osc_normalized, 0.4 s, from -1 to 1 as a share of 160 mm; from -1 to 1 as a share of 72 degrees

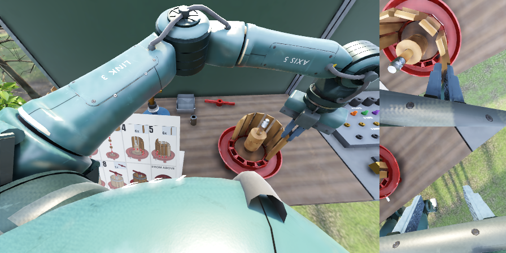R 338 -391 312, 27 0 -96, 0 -100 0, 66. L 428 -151 210, 1 0 -100, -36 -93 -1, 7. Base. Head 22 50. Camera 101 29 535, 59 24 -77, 37 -93 0

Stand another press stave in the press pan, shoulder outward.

[0.000, 0.000, 0.000, 0.000, 0.000, 0.000, -0.21, -0.008, 0.005, -0.019, 0.000, 0.000, 0.000, 1.00, 0.000, 0.000, 0.000, 0.000, 0.000]
